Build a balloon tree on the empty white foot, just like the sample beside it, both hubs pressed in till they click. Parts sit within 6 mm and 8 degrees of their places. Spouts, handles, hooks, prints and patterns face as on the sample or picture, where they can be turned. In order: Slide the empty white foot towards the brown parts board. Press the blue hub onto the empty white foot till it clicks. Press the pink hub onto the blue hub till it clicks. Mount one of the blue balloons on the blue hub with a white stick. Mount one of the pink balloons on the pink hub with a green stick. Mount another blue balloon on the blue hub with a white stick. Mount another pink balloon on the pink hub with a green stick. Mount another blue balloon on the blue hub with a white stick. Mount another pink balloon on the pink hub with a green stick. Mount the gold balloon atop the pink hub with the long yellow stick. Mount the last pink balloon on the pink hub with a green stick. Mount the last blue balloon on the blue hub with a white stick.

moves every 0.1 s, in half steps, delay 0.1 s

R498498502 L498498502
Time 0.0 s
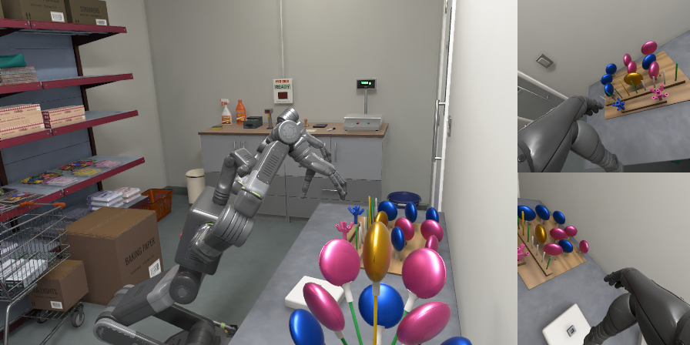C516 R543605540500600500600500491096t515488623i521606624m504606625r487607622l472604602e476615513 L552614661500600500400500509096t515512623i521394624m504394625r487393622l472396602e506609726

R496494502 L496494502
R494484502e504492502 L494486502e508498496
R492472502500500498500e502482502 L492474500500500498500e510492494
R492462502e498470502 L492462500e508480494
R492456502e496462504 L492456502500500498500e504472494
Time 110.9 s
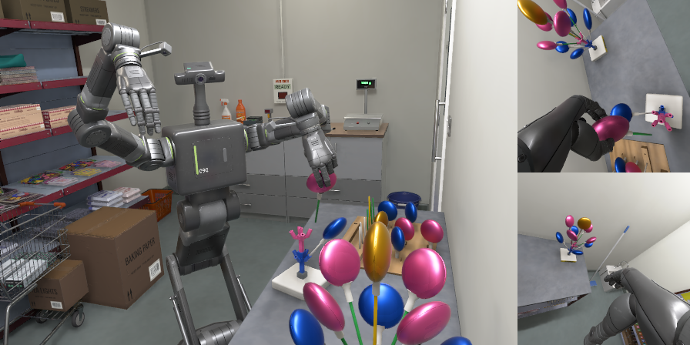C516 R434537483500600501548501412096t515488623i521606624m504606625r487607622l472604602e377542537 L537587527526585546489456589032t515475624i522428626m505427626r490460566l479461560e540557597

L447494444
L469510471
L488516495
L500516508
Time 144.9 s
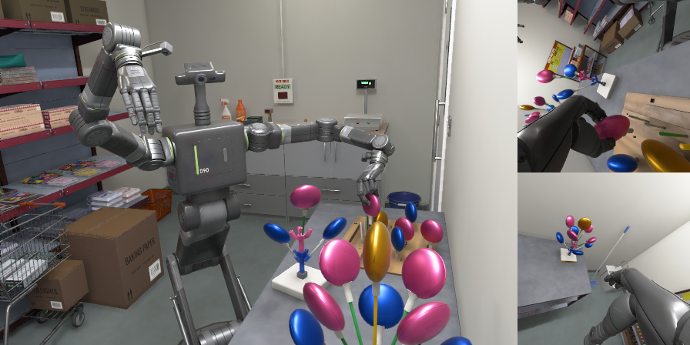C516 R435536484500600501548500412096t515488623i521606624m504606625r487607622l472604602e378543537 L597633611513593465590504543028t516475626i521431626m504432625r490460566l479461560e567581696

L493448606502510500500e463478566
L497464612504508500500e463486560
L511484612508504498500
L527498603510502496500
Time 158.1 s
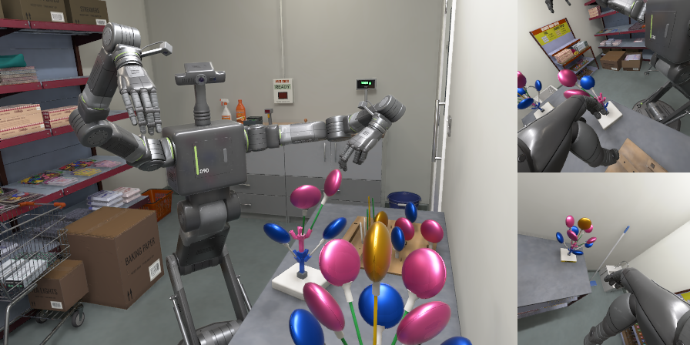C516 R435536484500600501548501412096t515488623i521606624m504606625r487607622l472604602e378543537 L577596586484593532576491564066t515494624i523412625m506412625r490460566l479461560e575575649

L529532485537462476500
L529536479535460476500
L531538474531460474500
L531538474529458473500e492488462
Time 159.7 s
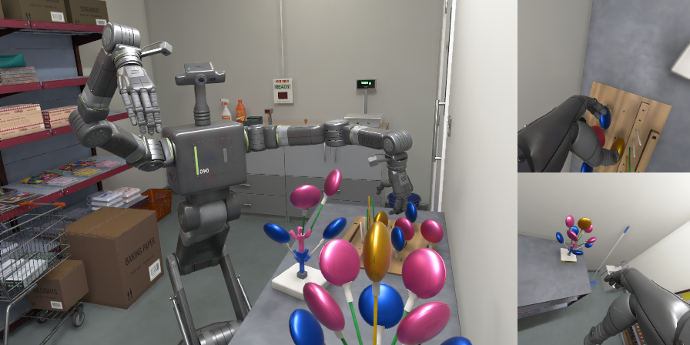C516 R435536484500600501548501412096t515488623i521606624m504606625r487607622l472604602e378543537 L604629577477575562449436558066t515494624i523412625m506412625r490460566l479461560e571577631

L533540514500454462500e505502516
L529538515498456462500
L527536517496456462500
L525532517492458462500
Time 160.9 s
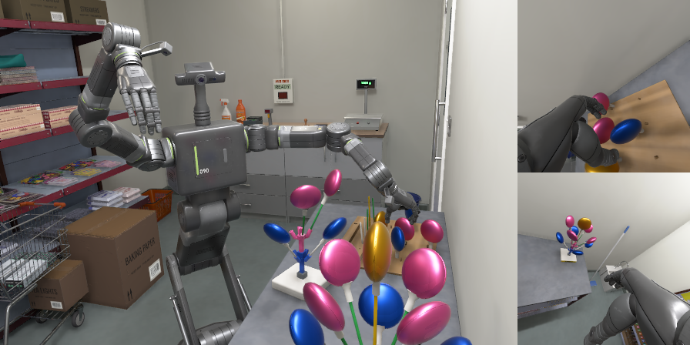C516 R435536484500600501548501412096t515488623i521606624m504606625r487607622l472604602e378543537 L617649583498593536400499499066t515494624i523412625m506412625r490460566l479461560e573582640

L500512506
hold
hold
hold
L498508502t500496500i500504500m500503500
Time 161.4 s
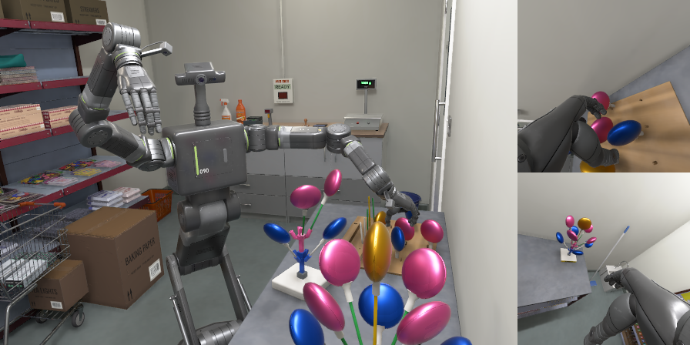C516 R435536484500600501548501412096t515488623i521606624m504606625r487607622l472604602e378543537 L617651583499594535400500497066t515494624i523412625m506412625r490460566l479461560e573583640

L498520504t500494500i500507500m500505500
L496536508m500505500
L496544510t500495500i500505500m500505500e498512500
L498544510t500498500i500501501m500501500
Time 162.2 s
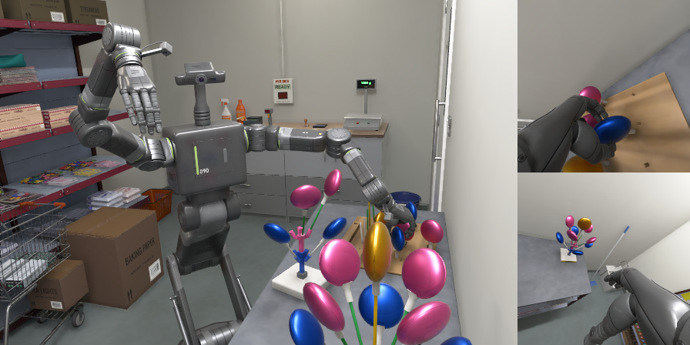C516 R435536484500600501548501412096t515488623i521606624m504606625r487607622l472604602e378543537 L617663585499594535400500497044t515482624i523423625m506422625r490460565l479461559e573588640

L498500502
Lm500498500
hold
hold
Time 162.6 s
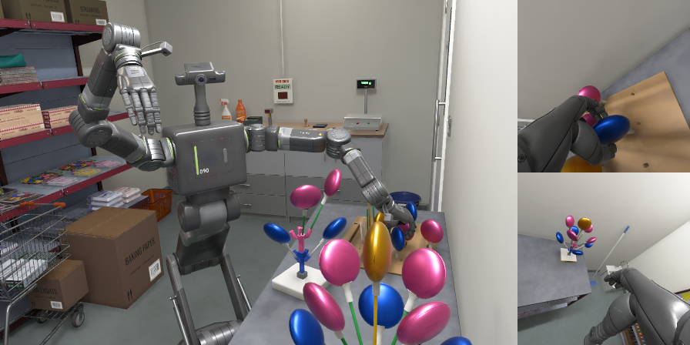C516 R435536484500600501548501412096t515488623i521606624m504606625r487607622l472604602e378543537 L617664586499594535400500497048t515485624i523422625m506421625r490460566l478461560e573588640

hold
Lt501488501i498506501m498506501
hold
Li498507500m498507500
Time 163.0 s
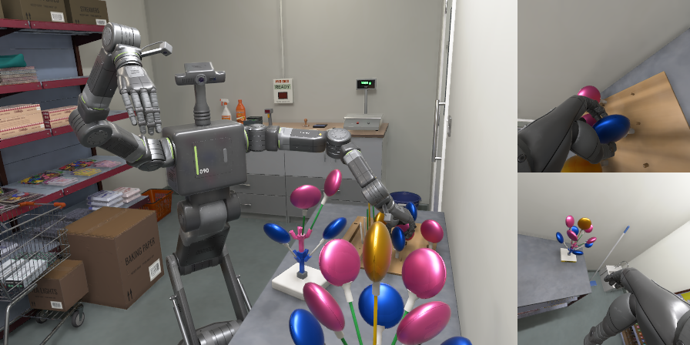C516 R435536484500600501548501412096t515488623i521606624m504606625r487607622l472604602e378543537 L617664586499594535400500497036t516477625i522426626m504426626r490460566l478461560e573588640

Lt501495499i499508499m500506499
Lt501492499i499511498m500508499
Lt501490498i499511498m500508499
Lt501488498i500511498m500508498
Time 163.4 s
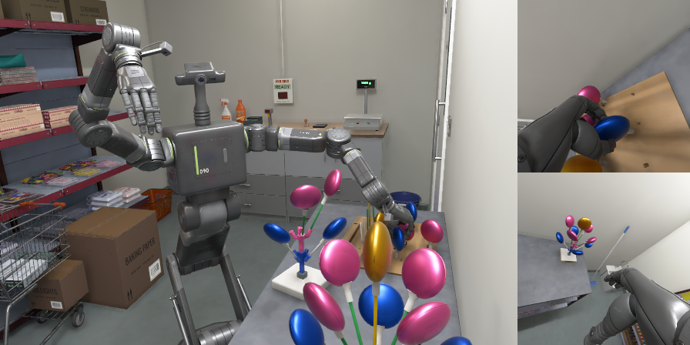C516 R435536484500600501548501412096t515488623i521606624m504606625r487607622l472604602e378543537 L617664586499594535400500497032t516477625i521430626m504431626r490460566l478461560e573588640

Lt500486498m500508498
Lt500484497m501507497
Lt500483497i500508498m501505497
hold
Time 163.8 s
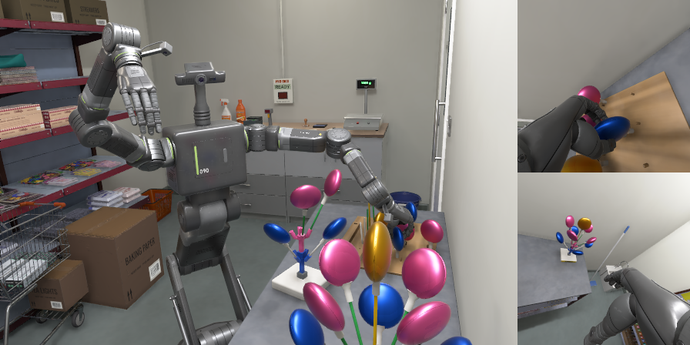C516 R435536484500600501548501412096t515488623i521606624m504606625r487607622l472604602e378543537 L617664586499594535400500497029t516477626i521432626m504433625r490460566l478461560e573588640

hold
L498484502
L496466502498502500500
L486444509498508502500
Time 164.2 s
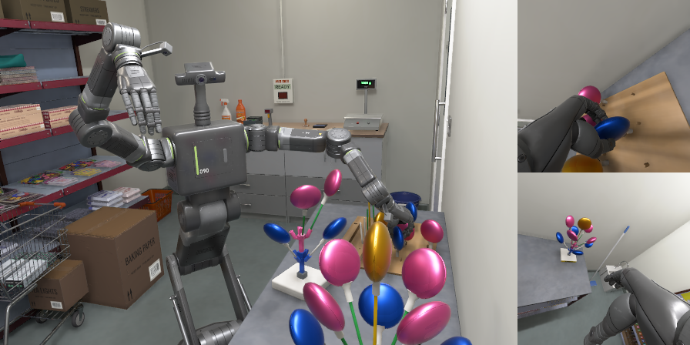C516 R435536484500600501548501412096t515488623i521606624m504606625r487607622l472604602e378543537 L617661586499594535400500497028t516476626i521432626m505433624r490460566l478461560e573587641

L473428519498516502500
L458416532500520502500e511456572
L442412541500522502500
L430414547500522504500
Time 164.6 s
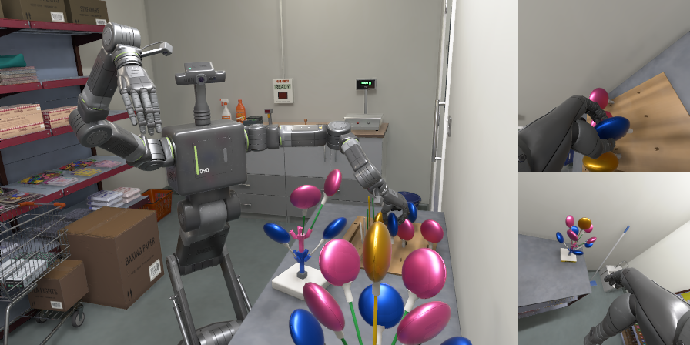C516 R435536484500600501548501412096t515488623i521606624m504606625r487607622l472604602e377543537 L612648590502594534400499508028t516476626i521432626m505433624r490460566l478461560e575582649

L426424552500522504500
L424430552500520502500
L424440552500520502500
L432462547
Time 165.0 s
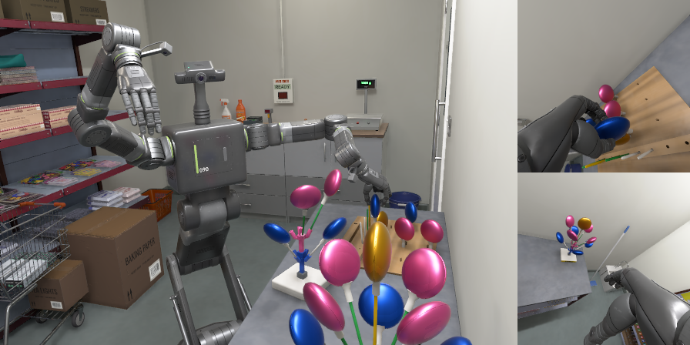C516 R435536484500600501548501412096t515488623i521606624m504606625r487607622l472604602e377542537 L596633600506594533403498524028t516476626i521432626m505433624r490460566l478461560e575577669

L444484539
L463506524502500502500
L483516511
L496516502
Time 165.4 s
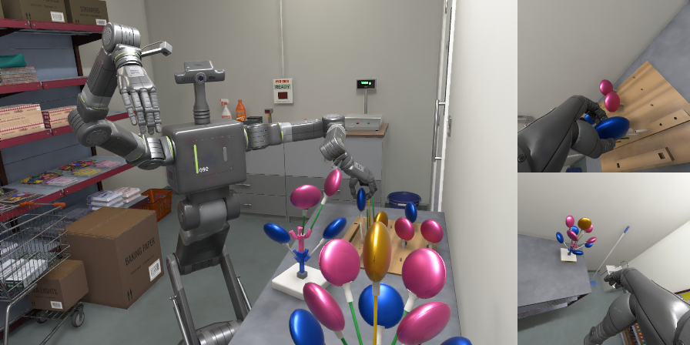C516 R435536484500600501548501412096t515488623i521606624m504606625r487607622l472604602e377542537 L588632605506594533403497526028t516476626i521432626m505433624r490460566l478461560e575577674

hold
hold
hold
L496498498
L494500496
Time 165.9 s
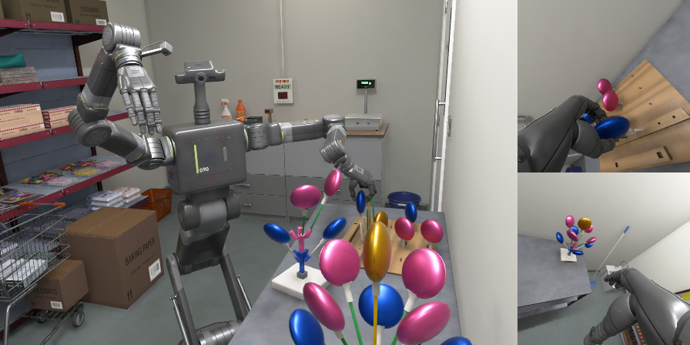C516 R435536484500600501548501412096t515488623i521606624m504606625r487607622l472604602e377542537 L588634605506594533403497526028t516476626i521432626m505433624r490460566l478461560e575578674

hold
L498502500
L498502500
L500504502
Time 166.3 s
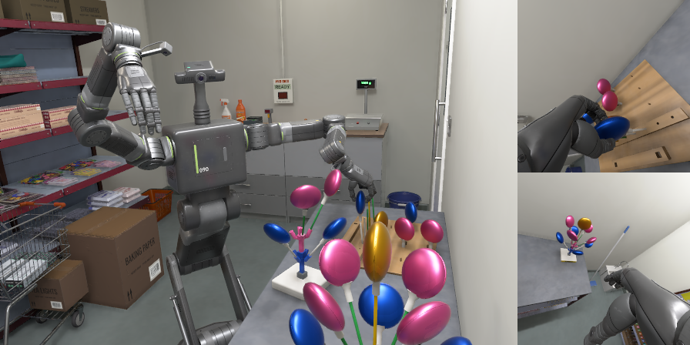C516 R435536484500600501548501412096t515488623i521606624m504606625r487607622l472604602e377542537 L588634605506594533403497526028t516476626i521432626m505433624r490460566l478461560e575578673

L500506502
L500510502
L500508500
L504502498
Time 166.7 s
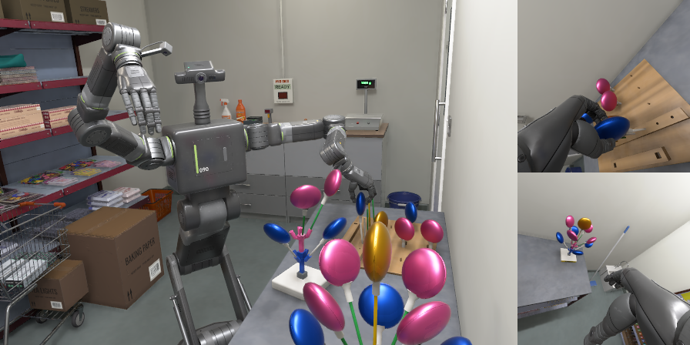C516 R435536484500600501548500412096t515488623i521606624m504606625r487607622l472604602e377542537 L588636605506594533403497526028t516476626i521432626m505433624r490460566l478461560e575578673

L508498494498500500500
L512500493496500502500
L508504496
L504508500500500500500
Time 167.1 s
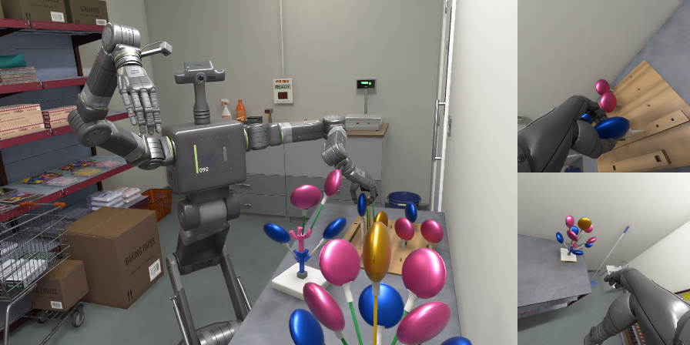C516 R435536484500600501548500412096t515488623i521606624m504606625r487607622l472604602e377542537 L589636604505595532403497526028t515476626i521432626m505433624r490460566l478461560e575578672

L498514498504500498500
L496518496508500498500
L498520498508500498500
L500518500
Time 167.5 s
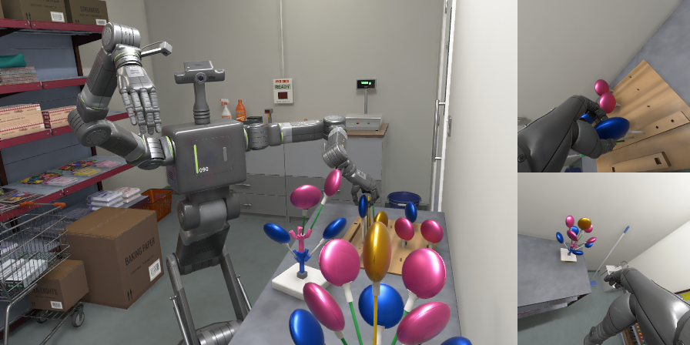C516 R435536484500600501548500412096t515488623i521606624m504606625r487607622l472604602e377542537 L590639603506594535403497526028t515476626i521432625m505433624r490460566l478461560e575579669

L500512504
hold
L498506504
hold
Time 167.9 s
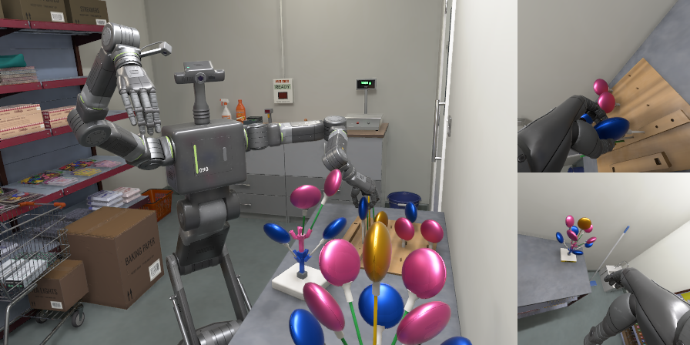C516 R434536484500600501548500412096t515488623i521606624m504606625r487607622l472604602e377542537 L590640603507593535403497526028t514475626i521432625m505433624r490460566l478461560e575579669

hold
L500490502
L500474502500500502500
L498452500496496504500
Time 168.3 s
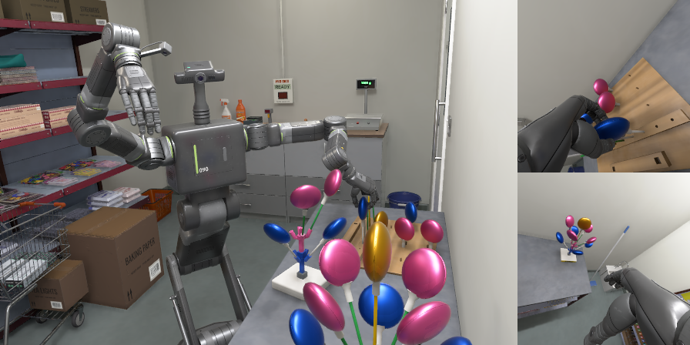C516 R435537484500600501548501412096t515488623i521606624m504606625r487607622l472604602e377542537 L590638603506593536403496526028t515476626i522432625m505433624r490460566l478461560e575579669

L494438496492488510500
L486440493485476519500
L477448487479464525500
L465456482479458529500
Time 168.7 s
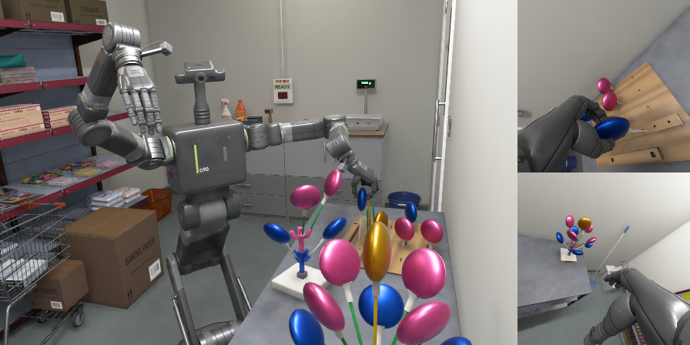C516 R435536484500600501548500412096t515488623i521606624m504606625r487607622l472604602e377542537 L587628601491596527402488513028t515476626i522432625m505433624r490460566l478461560e575576670

L455456474479454531500e501484480
L445460471482454533500e501482474
L436464469486452533500e501484472
L432468467490452533500e500486466
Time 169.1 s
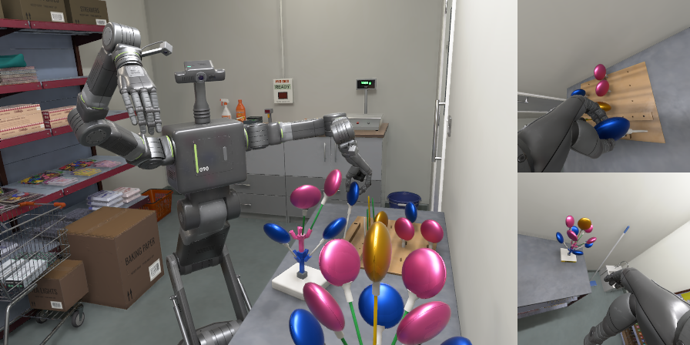C516 R435536484500600501548501412096t515488623i521606624m504606625r487607622l472604602e377542536 L576620595465593508407467485028t515476626i522432625m505433624r490460566l478461560e575573666

L430472463492450532500
L432478463494450532500
L434486465496450532500
L440492469499452530500
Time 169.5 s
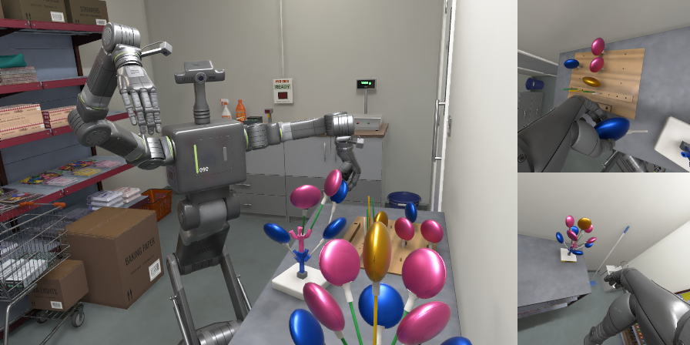C516 R435536484500600501548501412096t515488623i521606624m504606625r487607622l472604602e377542537 L563616586447584489426447459028t515476626i522432625m505433624r490460566l478461560e575572659

L447498473501452530500
L457506476503458526500
L469512481503466522500
L477514485503480514500
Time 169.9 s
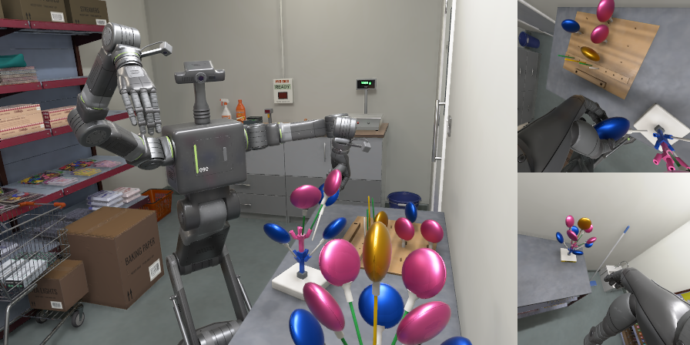C516 R435537484500600501548501412096t515488623i521606624m504606625r487607622l472604602e377542537 L554617581438574474450437440028t515476626i522432625m505433624r490460566l478461560e575574655

L483516489
L490512494500498502500
L496504498
hold
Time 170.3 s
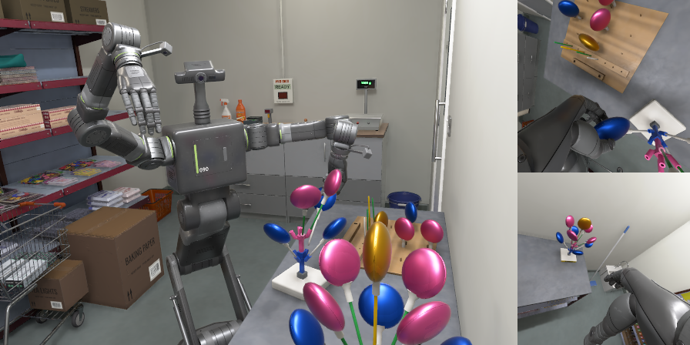C516 R435536484500600501548501412096t515488623i521606624m504606625r487607622l472604602e377542537 L552619579437572472455436438028t515476626i522432625m505433624r490460566l478461560e575575654

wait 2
L498500502
L496504500
L494508498
L494508496
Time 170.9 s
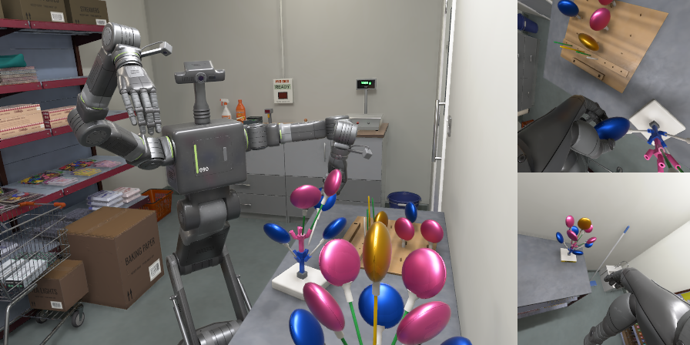C516 R435536484500600501548501412096t515488623i521606624m504606625r487607622l472604602e377542537 L551620578437572472455436438028t515476626i522432625m505433624r490460566l478461560e575575654

L494508496
L494506496
L494506496
L494506496
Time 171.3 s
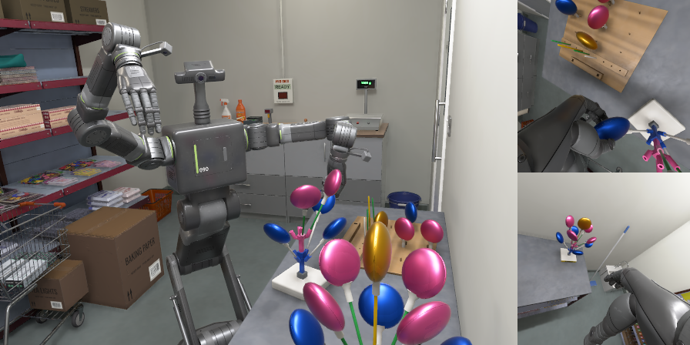C516 R435536484500600501548501412096t515488623i521606624m504606625r487607622l472604602e377542537 L550621577437572472455436438028t515476626i522432625m505433624r490460566l478461560e575576653

L496508496
L498508496500502502500
L498510494
L494510494
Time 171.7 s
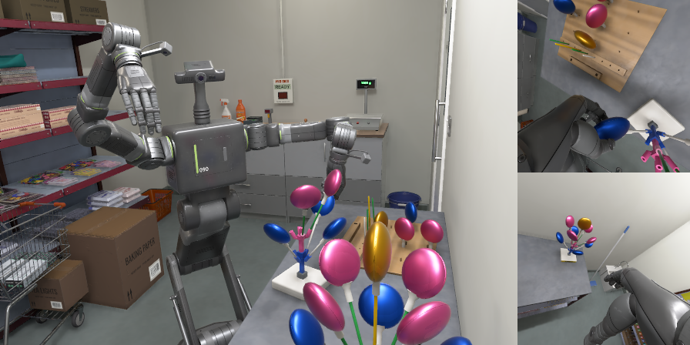C516 R435536484500600501548500412096t515488623i521606624m504606625r487607622l472604602e377542537 L550623577436572472455436438028t515476626i522432625m505433624r490460566l478461560e575576652

L492510494
L492510494
L492510494
L490512494
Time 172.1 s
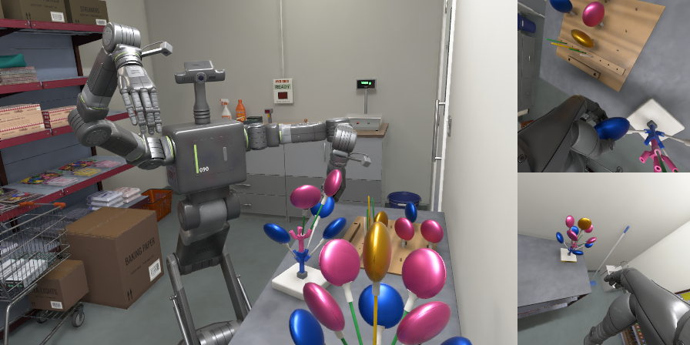C516 R435536484500600501548501412096t515488623i521606624m504606625r487607622l472604602e377542537 L550625575436572472455436438028t515476626i522432625m505433624r490460566l478461560e575577650

L490510494
L492510494
L498498500
hold
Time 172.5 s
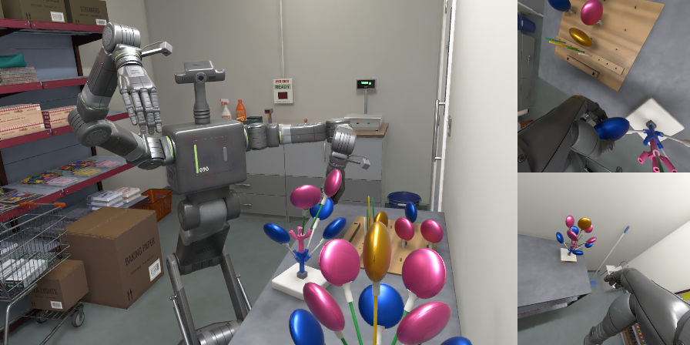C516 R435536484500600500548500412096t515488623i521606624m504606625r487607622l472604602e377542537 L549626575436572472455436438028t514475626i521433625m504433624r490460566l478461560e575577650

hold
hold
hold
hold
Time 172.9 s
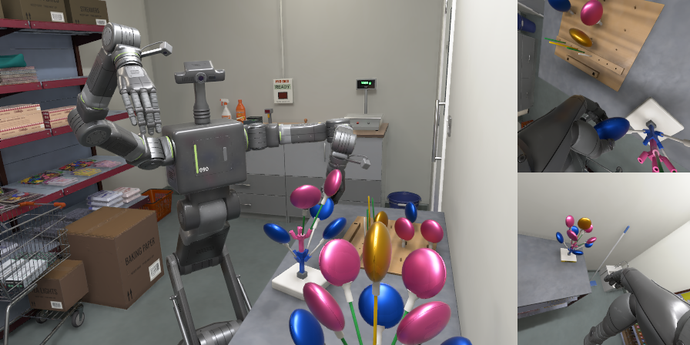C516 R435536484500600501548501412096t515488623i521606624m504606625r487607622l472604602e377542537 L549626575436572472455436438028t515476626i522432625m505433624r490460566l478461560e575577650

L498498502t500497499i499499500m499499501
L498496504t500499500i500499500m500500501
Lt501500500i500501500m500501500
L498494504t500501500i500501500m500500499
L506486508t500501500i500499500m500499499
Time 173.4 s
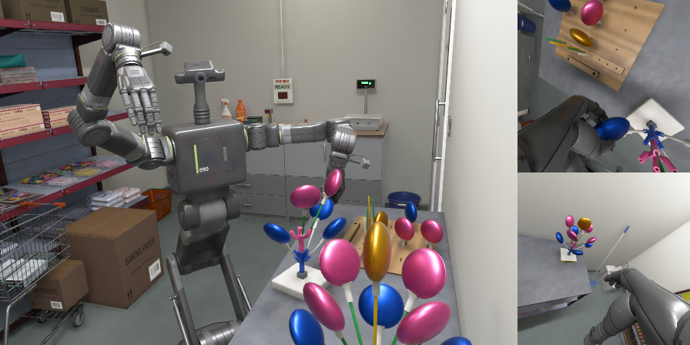C516 R435537484500600501548501412096t515488623i521606624m504606625r487607622l472604602e377542537 L549626575436572472455436438032t515478626i521431626m504431625r490460566l478461560e575577650

L517474513t500501500i500498500m500498500
L535464522t500503500i500497500m500497500
L554462531t500508499i501491500m501490501
L578478536t500512499i501487500m501485501
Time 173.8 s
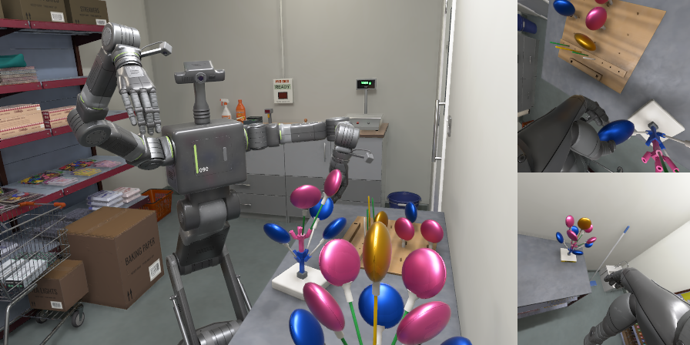C516 R435536484500600501548501412096t515488623i521606624m504606625r487607622l472604602e377542537 L555620578436572472455436438041t515482626i522426626m504426625r490460566l478461560e575576654

L596498537500502498500t500513499i502485500m502484501
L606516535506506494500t500508499i501492500m501491500
L606522533509510486500m501497500
L604528531513514479500m500501500e500498490
